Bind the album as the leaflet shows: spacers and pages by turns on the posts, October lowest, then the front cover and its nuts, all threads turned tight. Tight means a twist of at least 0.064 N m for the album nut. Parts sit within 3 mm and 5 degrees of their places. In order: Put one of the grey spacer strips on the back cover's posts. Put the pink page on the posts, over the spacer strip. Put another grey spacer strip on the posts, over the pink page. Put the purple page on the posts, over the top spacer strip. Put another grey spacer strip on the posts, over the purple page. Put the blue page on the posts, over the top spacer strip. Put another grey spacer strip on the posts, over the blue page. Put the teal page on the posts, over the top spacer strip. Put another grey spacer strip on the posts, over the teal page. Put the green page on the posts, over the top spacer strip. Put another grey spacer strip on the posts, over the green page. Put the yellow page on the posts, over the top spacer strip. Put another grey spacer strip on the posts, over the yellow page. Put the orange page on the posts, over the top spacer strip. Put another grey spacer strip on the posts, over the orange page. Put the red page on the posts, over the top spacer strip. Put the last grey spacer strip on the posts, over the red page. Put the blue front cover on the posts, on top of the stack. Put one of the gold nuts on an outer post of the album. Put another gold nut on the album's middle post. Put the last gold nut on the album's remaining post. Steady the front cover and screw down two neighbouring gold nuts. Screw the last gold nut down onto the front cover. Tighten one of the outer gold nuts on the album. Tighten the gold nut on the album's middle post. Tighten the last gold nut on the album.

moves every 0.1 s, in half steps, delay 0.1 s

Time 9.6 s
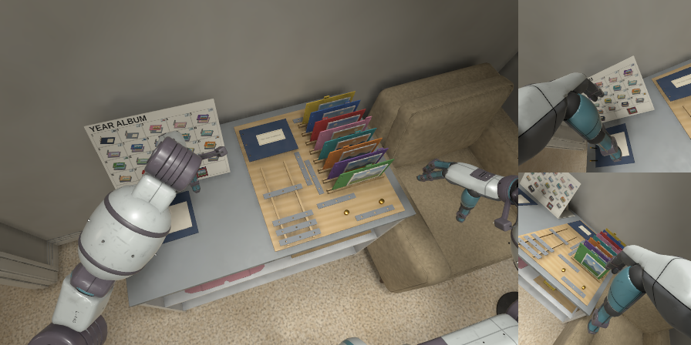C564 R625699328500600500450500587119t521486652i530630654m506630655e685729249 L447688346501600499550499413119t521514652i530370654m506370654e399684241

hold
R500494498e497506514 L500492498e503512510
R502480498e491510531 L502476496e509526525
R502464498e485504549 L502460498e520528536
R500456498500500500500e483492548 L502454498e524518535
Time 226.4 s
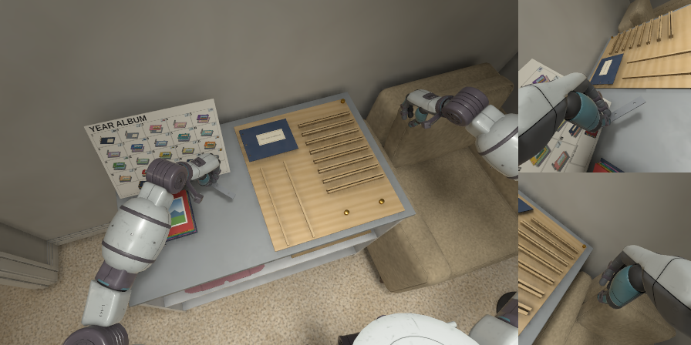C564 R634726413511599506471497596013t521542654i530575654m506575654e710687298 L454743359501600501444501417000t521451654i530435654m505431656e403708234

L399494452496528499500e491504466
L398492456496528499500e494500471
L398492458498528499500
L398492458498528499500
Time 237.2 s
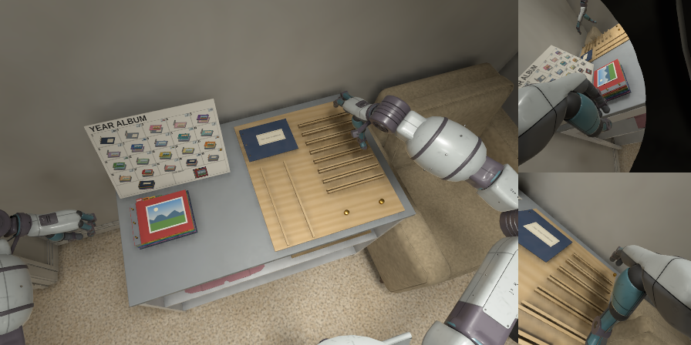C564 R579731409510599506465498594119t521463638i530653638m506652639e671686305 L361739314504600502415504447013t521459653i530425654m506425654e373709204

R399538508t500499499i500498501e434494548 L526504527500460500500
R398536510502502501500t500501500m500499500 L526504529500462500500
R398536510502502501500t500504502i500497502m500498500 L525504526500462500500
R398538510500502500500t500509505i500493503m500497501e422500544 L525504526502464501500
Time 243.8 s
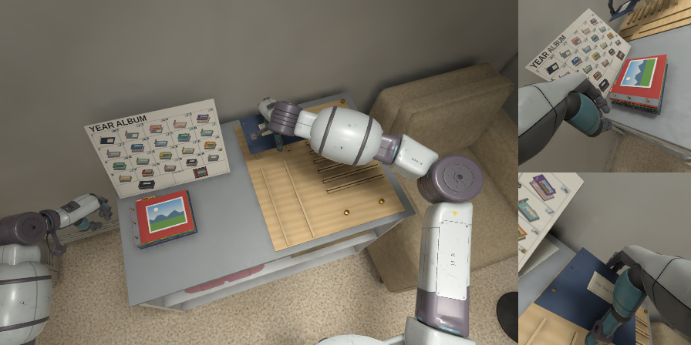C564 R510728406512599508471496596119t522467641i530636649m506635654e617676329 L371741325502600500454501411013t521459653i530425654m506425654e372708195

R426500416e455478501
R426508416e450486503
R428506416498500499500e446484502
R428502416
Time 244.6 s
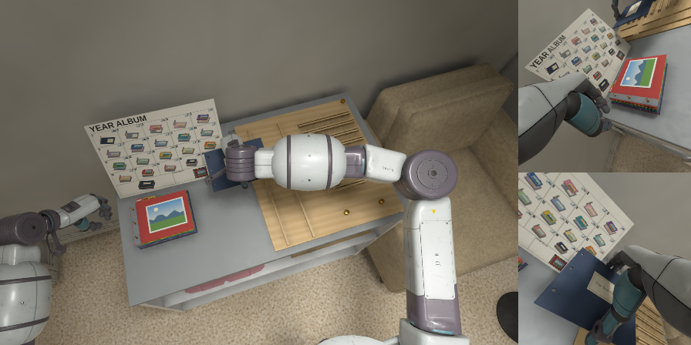C564 R480728370512599507471496596119t522467641i530636649m506635654e596668329 L371741325502600500454501411013t521459653i530425654m506425654e372708195

R411506434e411498493
R407506440498500499500e406500489
R404506448e404498484
R403504450e401498479
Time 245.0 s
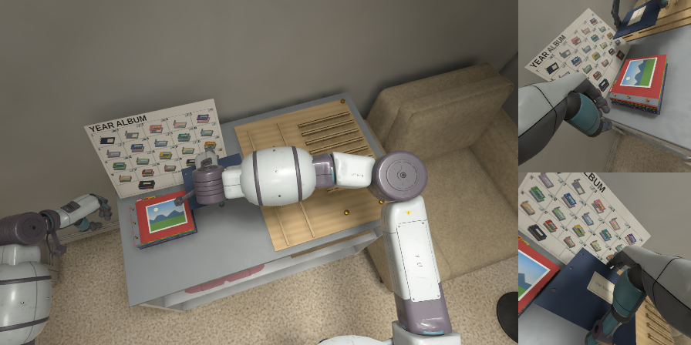C564 R461730356514599507471497596119t522467641i530636649m506635654e577667328 L371741325502600500454501411013t521459653i530425654m506425654e372708195

R401504449e403502475
R401506449e400508472
R403506450i501499500m500493501e403528475
R405508451e404562482
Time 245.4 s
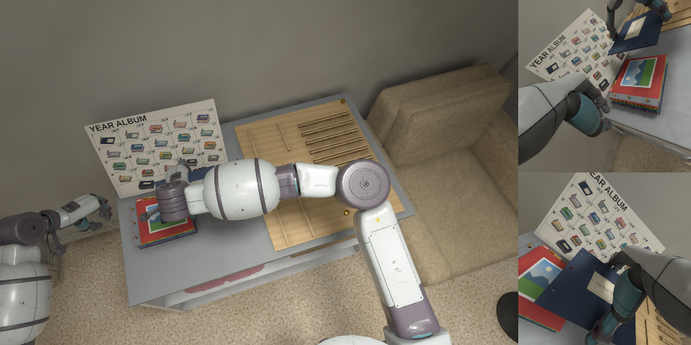C564 R440731346514599506471498596119t522467641i530636649m506635654e555667322 L371741325502600500454501411013t521459653i530425654m506425654e372708195

R407516451500498500500e408572479 Le500500500
R420534458
R436550466
R464558481502500501500e465552491
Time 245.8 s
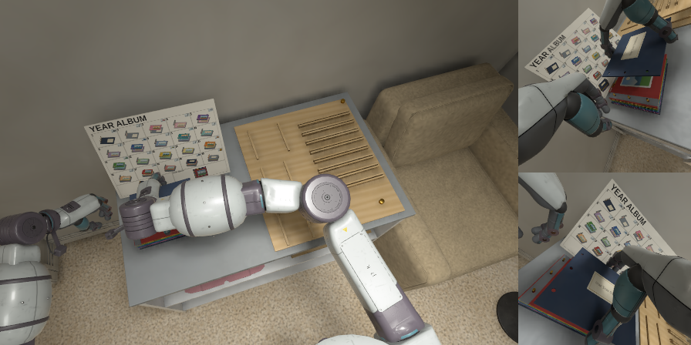C564 R420735336515599506471499596119t522467641i530636649m506635654e536679317 L371741325502600500454501411013t521459653i530425654m506425654e372708195

R489554494e487560506
R502542501
R502528501
R500512500
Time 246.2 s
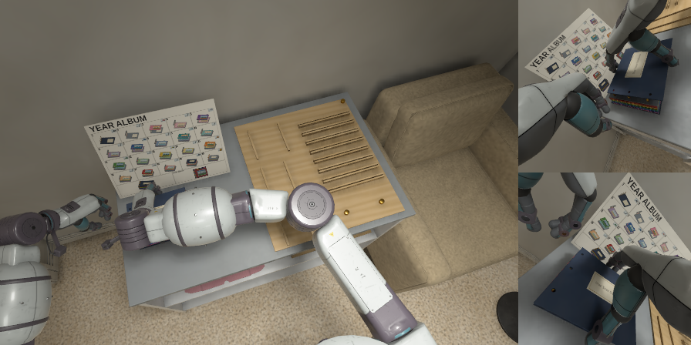C564 R416746333515599507471498596119t522467641i531636649m506635654e531690317 L371741325502600500454501411013t521459653i530425654m506425654e372708195

hold
hold
hold
hold
hold
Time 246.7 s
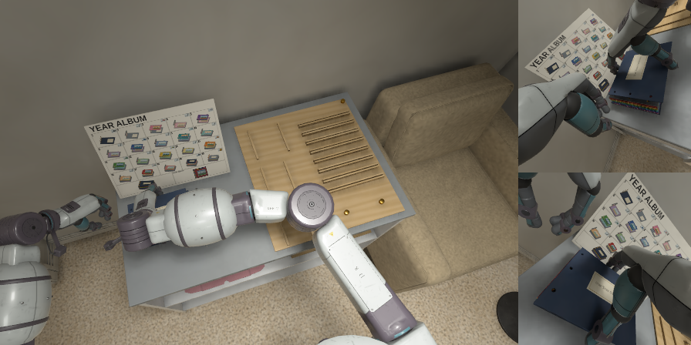C564 R416747333515599507470498596119t522467641i531636649m506635654e531691317 L371741325502600500454501411013t521459653i530425654m506425654e372708195

hold
R498500506502500501500
R495504509
R494504511504500499500
R495504509
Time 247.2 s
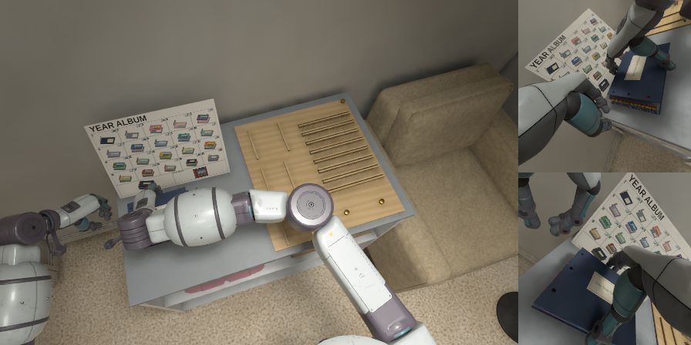C564 R415748335514599508471497595119t522467641i531636649m506635654e531691317 L371741325502600500454501411013t521459653i530425654m506425654e372708195

hold
hold
hold
hold
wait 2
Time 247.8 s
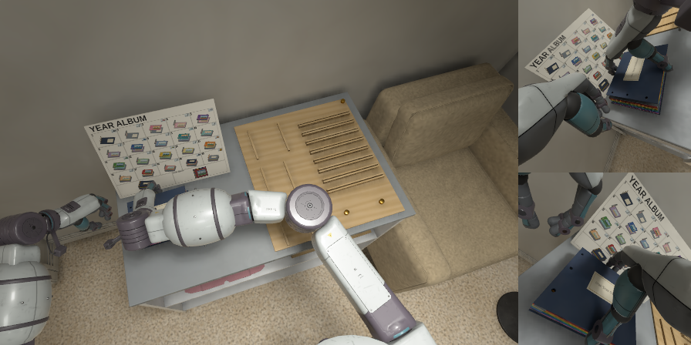C564 R415748336515599509470495595119t522467641i531636649m506635654e530691316 L371741325502600500454501411013t521459653i530425654m506425654e372708195

hold
R500500500
R500502500499498502500
R500504500
R502504501
R500504500
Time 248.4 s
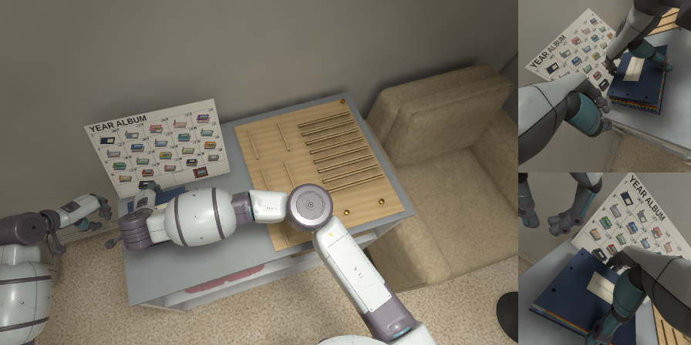C564 R415749336514599509470495595119t522467641i531636649m506635654e531692317 L371741325502600500454501411013t521459653i530425654m506425654e372708195

R498504499
R498504499
hold
R500502500
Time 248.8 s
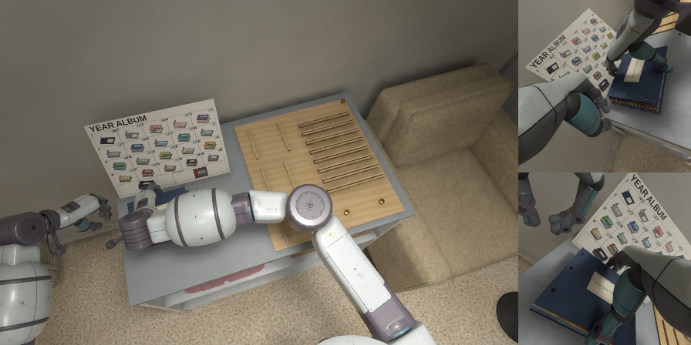C564 R415750336514599509470495595119t522467641i531636649m506635654e530692317 L371741325502600500454501411013t521459653i530425654m506425654e372708195

hold
hold
hold
R500506500499500502500
R503514499499500504500
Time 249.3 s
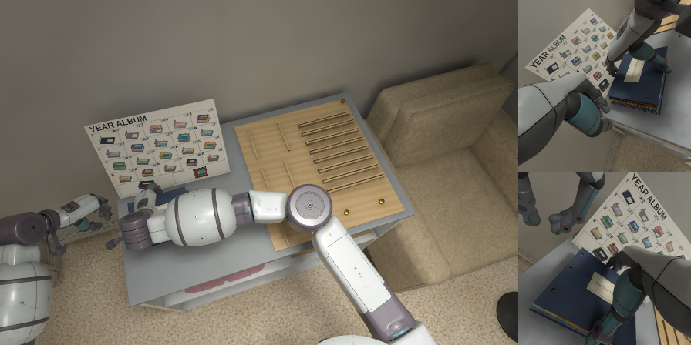C564 R415750336514599509470495595119t522467641i531636649m506635654e530693317 L371741325502600500454501411013t521459653i530425654m506425654e372708195

R502516501499500504500i499499500
R502512501499500504500e508520507
Re502522505
R500502500
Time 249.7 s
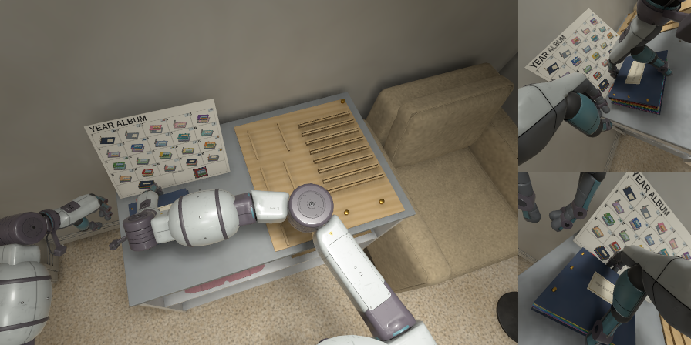C564 R415753336511599508470496595119t522467641i530636649m506634654e532695318 L371741325502600500454501411013t521459653i530425654m506425654e372707195

hold
R500500500
Rt499500500m500495501
Rt499500500m500498500
Rt500499500i500501500m500501500
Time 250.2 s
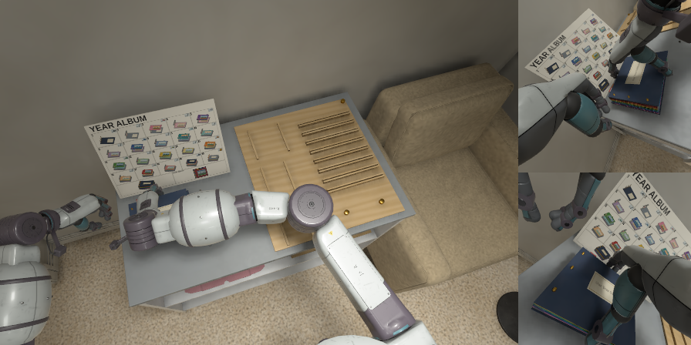C564 R415753336511599508470496595119t522467641i530636649m506634654e532697319 L371741325502600500454501411013t521459653i530425654m506425654e372708195

Ri500501499
R500500500t500498499i500502499m500502499
Ri500502499
Rt500497497i500506496m500504497
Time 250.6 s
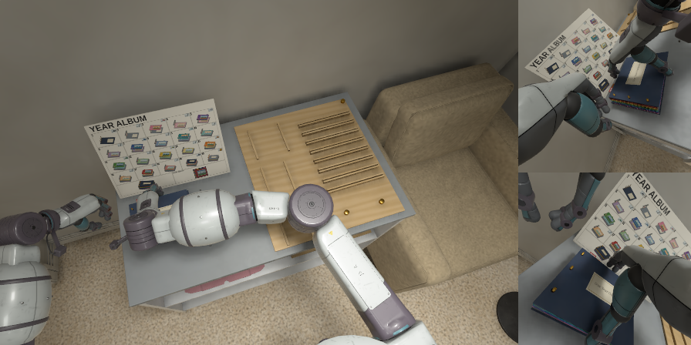C564 R415753336511599508470496595119t522465640i530637648m506636653e532697319 L371741325502600500454501411013t521459653i530425654m506425654e372708195

Rt500496495i500511493m500510493
Rt500497495i500511493m500509492
Rt500499498i500507495m500509492
Rm500508493
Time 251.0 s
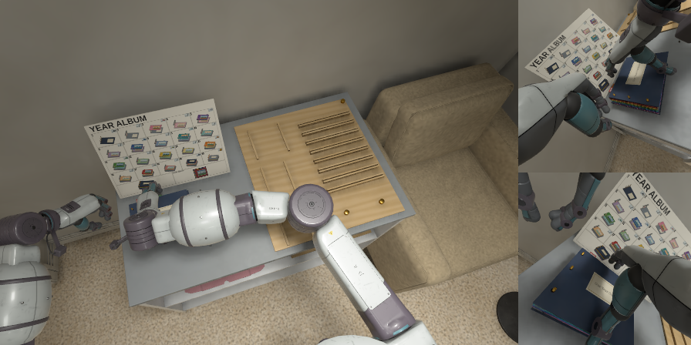C564 R415753336511599508470496595119t522461635i530649641m506645645e532697319 L371741325502600500454501411013t521459653i530425654m506425654e372708195

Rt500501501i500501499
R500498500t500502502m500503498
R500482500t500502503
R500464500i500501500
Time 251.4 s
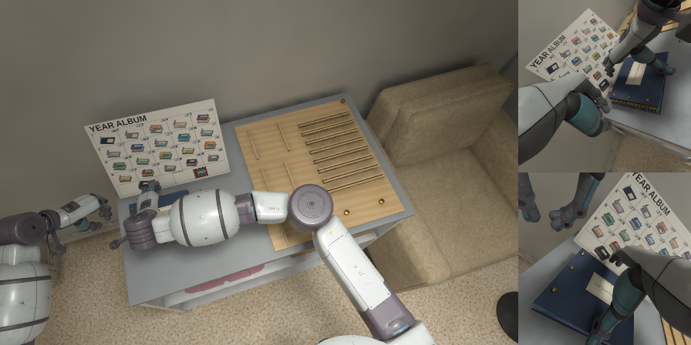C564 R415753336511599508470496595119t522462636i530650639m506652640e532697319 L371741325502600500454501411013t521459653i530425654m506425654e372708195

R500456500t499500501e503470497
R500456500
R500466500t500501501
R500478500t500501501
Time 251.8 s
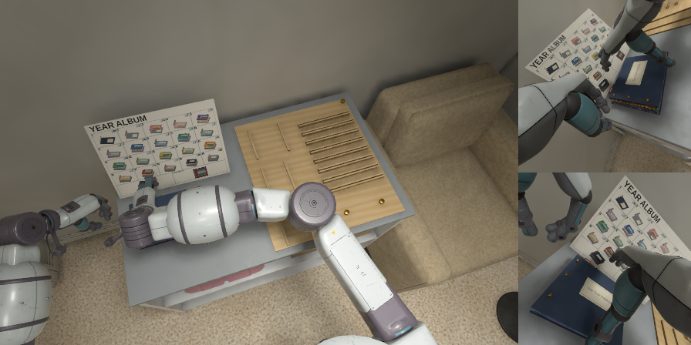C564 R415744336511599508470496595119t521463638i530651639m506652640e532692318 L371741325502600500454501411013t521459653i530425654m506425654e372708195

R499490502
hold
R500500500
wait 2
Rt500502502i498497503m500491502
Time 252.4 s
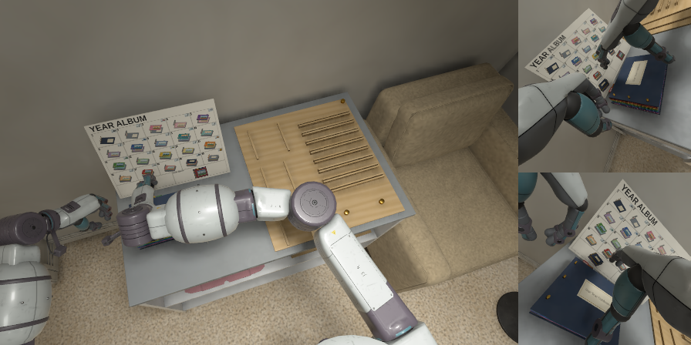C564 R415742336511599508470496595119t521464639i530651639m506652640e532691318 L371741325502600500454501411013t521459653i530425654m506425654e372708195

Rt502508506i496491508m500455503
Rt502515510i493483511m501419481
Rt498519510i494482510m502421459
Rt501514507i496487506m503452454
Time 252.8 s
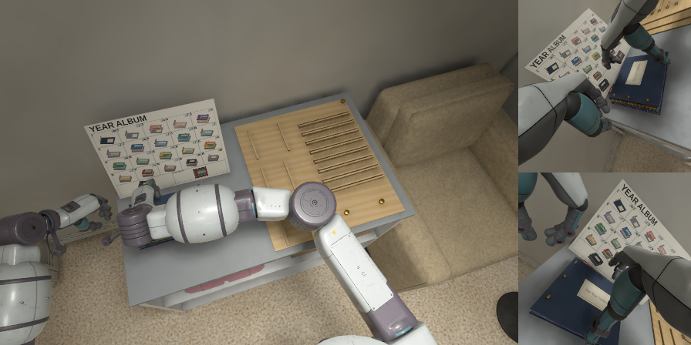C564 R415742336511599508470496595117t523475647i524639649m506585633e532691318 L371741325502600500454501411013t521459653i530425654m506425654e372708195

Rt499508503
hold
Rm500498495
Li500499501
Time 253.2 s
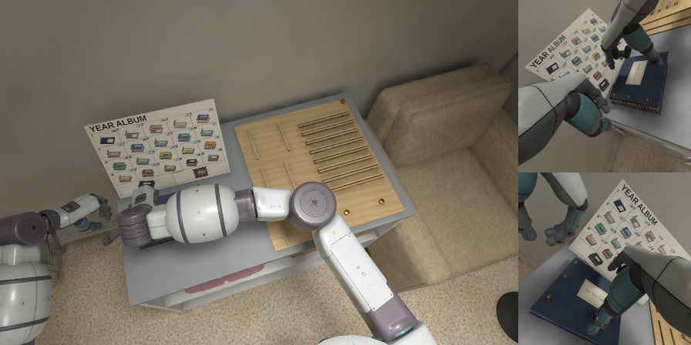C564 R415742336511599508470496595086t521486652i522630653m508555595e532691318 L371741325502600500454501411013t521459653i530425654m506425654e372708195

Lt518493500i500486503m500493503
Lt547474490i503448498m499466508
Lt559453472i506417479m499423498
Lt543438453i507420465m500406477
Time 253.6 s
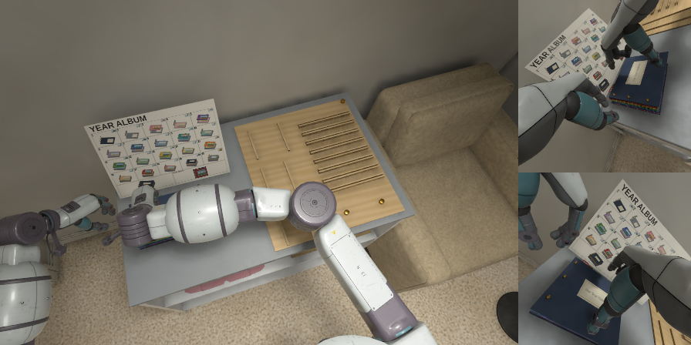C564 R415742336511599508470496595086t521486652i522630653m508554593e532691318 L371741325502600500454501411027t555445650i532391657m505403661e372708195

Lt505436447m501424464
Lt489458465i502480483
Lt490483485i500495495m501490491
L500500500t496499501i500504504m501511510
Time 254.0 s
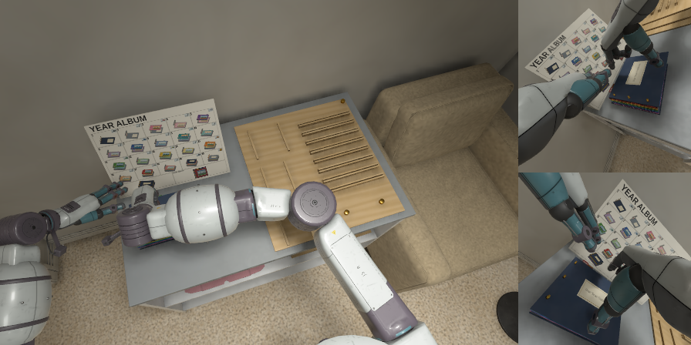C564 R415742336511599508470496595086t521486652i522630653m508554593e532691318 L371741325502600500454501411036t577375593i538324622m506313628e372708195

Lt496509512i502517515m501563529
Lt487517519i503524519m501619502
Lt474523519i503527518m501618443
Lt468518512i501517510m501567427
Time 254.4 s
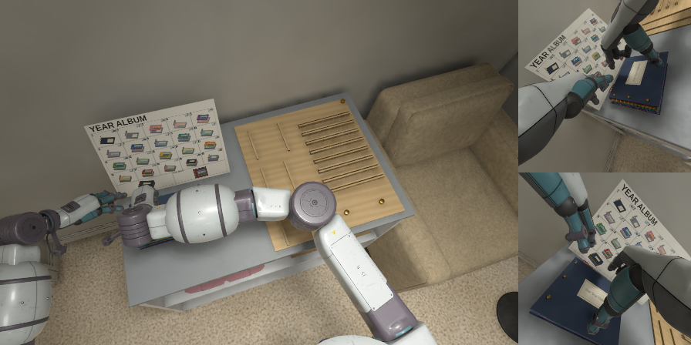C564 R415742336511599508470496595086t521486652i522630653m508554593e532691318 L371741325502600500454501411000t575391610i540345639m507411649e372708195

Lt473505503i501509505m501516450
Lt482505500i500503502
Lt495509494i499507504m500500494
R504500499t500502501i500498501 L501498498t499510500i499506503
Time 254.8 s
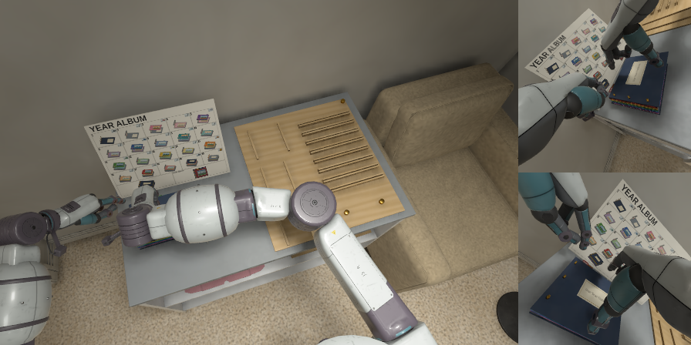C564 R415742336511599508470496595086t521486652i522630653m508554593e532691318 L371741325502600501454501411000t546395617i541358647m508450583e372708195

R521502501500498500500t500505502i500495502 L499494491495496496500t499505500
R542504502499494502500t500508502i500492502 L497486480490490492500t499503500
R567506503499492502500t500510501i500490501 L495476468485486488500
R584508503497490501500t500510500i500491500e587502542 L495470460482482485500
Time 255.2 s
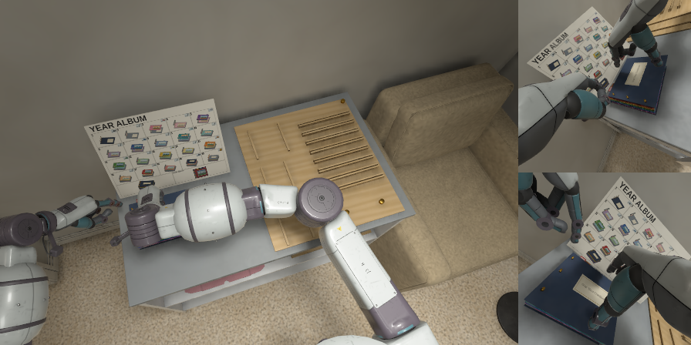C564 R421743336510599509467495594074t522493654i522621655m508554593e537691321 L370739321506600496458499409000t545403617i540363650m508450580e372707195

R596508505497488501500t500510500i500493499e601500543 L493468455479478482500
R602510505496488501500t500509499i500492499e609502540 L493466450477478481500
R605510504496488501500t500510500i500491500e611506534 L491466450475478480500
R605510504496488501500t500509498i500490496e611508528 L491466450475478480500
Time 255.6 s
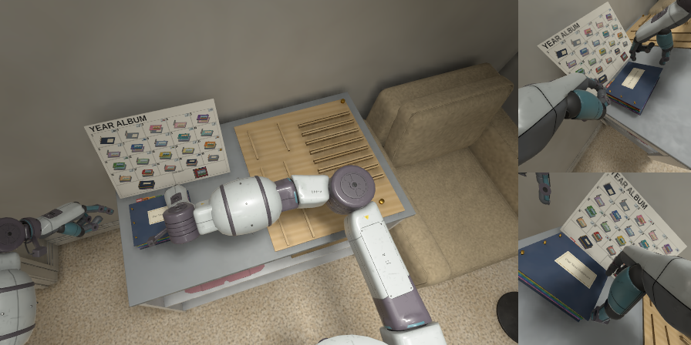C564 R441745337508599508459496591056t522506653i522610655m508554593e558692330 L370732311520596483471489405000t544404617i540364650m508450580e372706192

R605512504496488499500t500510492i500490490e617512523 L491468450475478480500
R604512506496488499500t502511485i502490485e617512517 L492470452475478480500
R607512505496488499500t502510482i502491485e617514511 L492474457475478480500
R607512505496488501500t501507488i502491491e624512505 L492478463475478480500
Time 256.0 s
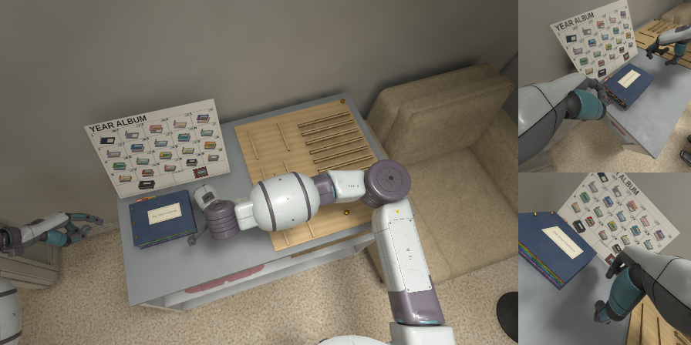C564 R464747338507599508451496587034t523520642i523595642m508554593e583694335 L369725300538588472485476404000t544404617i540364650m508450580e372704189

R606512507496488501500t501507494i502491496e622512498 L494484470477478481500
R604512506498486499500t500507498i501492499e622514491 L492488476477478481500
R605510504498486499500t500508499e625514484 L494494481475478480500
R607510505496488501500t500498500i500499499m500500499e622516476 L494498487475478480500
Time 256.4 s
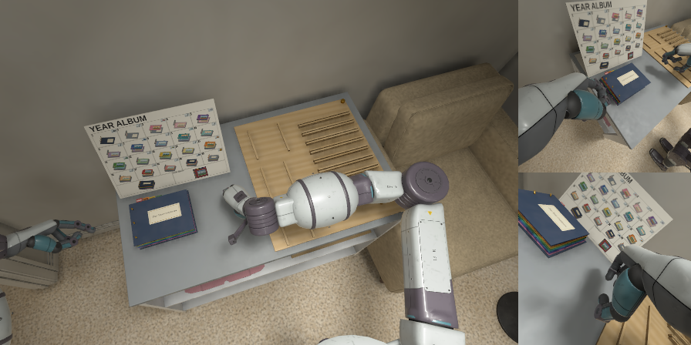C564 R486750338505600507443497582020t524529633i525584635m508554593e609697335 L368721293555576466496461408000t544404617i540364650m508450580e372703188

R606512507496488501500t500498500i500499500m500501500e624512469 L496502494477478481500
R606514507496488501500t500501500m500500501 L494506498476478483500
R604510506497488501500 L496508499476478483500
R605512504497488501500t500505500e620512446 L496510499477478481500
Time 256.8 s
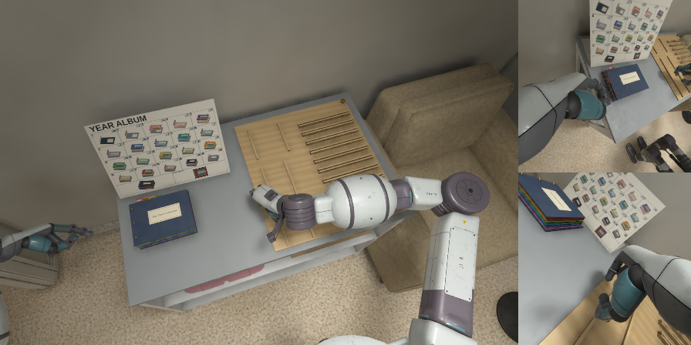C564 R508752339503600506435498576018t524530633i526583635m508554593e636700328 L367721292571561464504446416000t544404617i540364650m508450580e372703190

R605512504496488499500t500501499i500498499m500500499 L496510499477478481500
R606510507496488499500t500501500i500499500m500501500 L496510499477478481500
R606512507497488501500i500499500 L496508499475478480500
R606512507497488501500t500502499i500497499m500500497e604510419 L496508499477478481500
